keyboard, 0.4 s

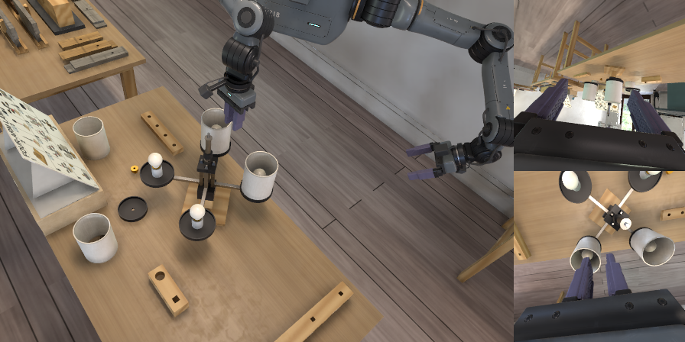R 22 688 723, 0 100 0, -66 -1 75, 24. L 608 835 757, -77 62 17, -22 0 -98, 94. Base. Camera 1145, 10 77 63, 99 -12 0

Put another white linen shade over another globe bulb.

B 77 -86 3.0
